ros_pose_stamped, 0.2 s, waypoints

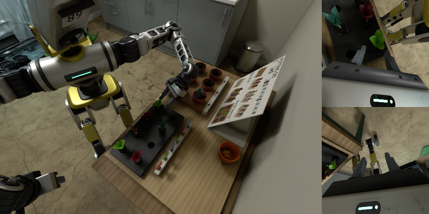R 403 -220 174, -34 2 -94, -6 -100 0, 54. L 225 308 96, -4 -64 -77, -100 7 0, 54. Base. Camera 669 50 748, -52 28 -81, 48 88 0
right_pose: {position: {x: 0.4033, y: -0.2200, z: 0.1739}, orientation: {x: -0.984, y: 0.032, z: 0.172, w: 0.006}}
right_gripper: {position: 0.0536}
left_pose: {position: {x: 0.2247, y: 0.3083, z: 0.0963}, orientation: {x: 0.641, y: -0.688, z: 0.235, w: 0.248}}
left_gripper: {position: 0.0537}
base: {forward: 0.0000, left: 0.0000, turn_left: 0.000}

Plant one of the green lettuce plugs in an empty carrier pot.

right_pose: {position: {x: 0.4033, y: -0.2201, z: 0.1739}, orientation: {x: -0.984, y: 0.032, z: 0.173, w: 0.007}}
left_pose: {position: {x: 0.2250, y: 0.3078, z: 0.0950}, orientation: {x: 0.641, y: -0.687, z: 0.236, w: 0.248}}
